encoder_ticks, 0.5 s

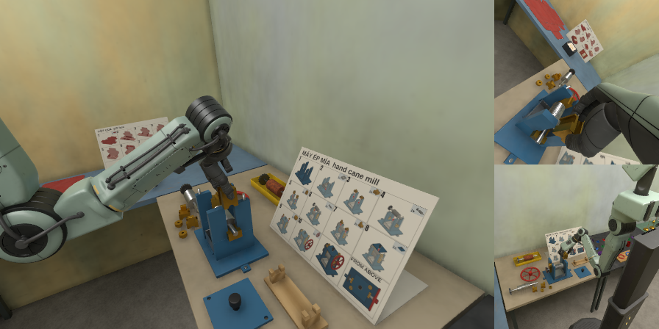R joints 10 2 115 39 -99 -87, 515 52 232, 30 -3 -95, 12 99 1, 31, tips 19 28 148, 31 78 150, 9 79 150, -13 51 68. Torso joints 825. Base. Camera 261 -510 553, 47 79 -38, 83 -54 -10
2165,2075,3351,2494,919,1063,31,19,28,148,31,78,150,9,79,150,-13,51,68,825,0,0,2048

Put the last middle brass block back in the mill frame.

2165,2059,3304,2490,968,1024,17,21,53,141,29,64,146,7,68,146,-13,50,68,825,0,0,2048
